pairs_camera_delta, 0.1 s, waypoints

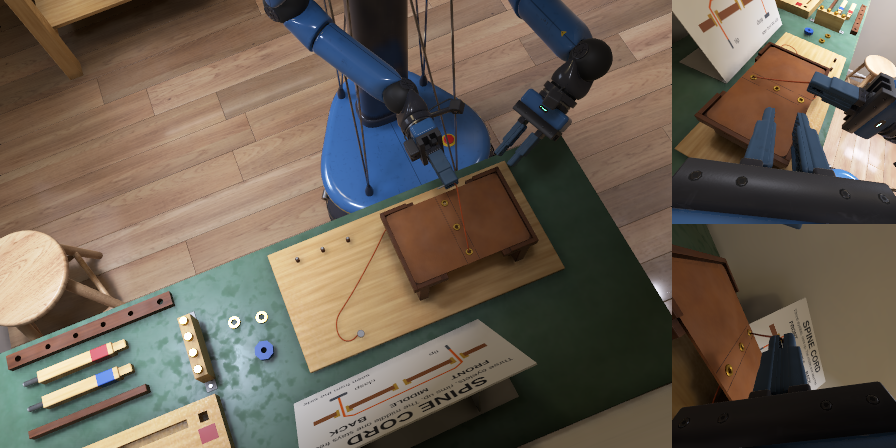R 225 -87 1298, 39 82 -41, -22 -35 -91, 3. L 332 -133 1266, -58 74 34, -66 -67 34, 22. Base. Camera 1375, -10 -37 -92

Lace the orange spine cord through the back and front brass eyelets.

R: position x=-1 y=+3 z=+2 rotation rx=+10.0 ry=+21.0 rz=-10.1 grip=+1 | L: position x=+0 y=+1 z=+0 rotation rx=+0.1 ry=+0.1 rz=-0.1 | base forward=+0 left=+0 turn_left=+0.0
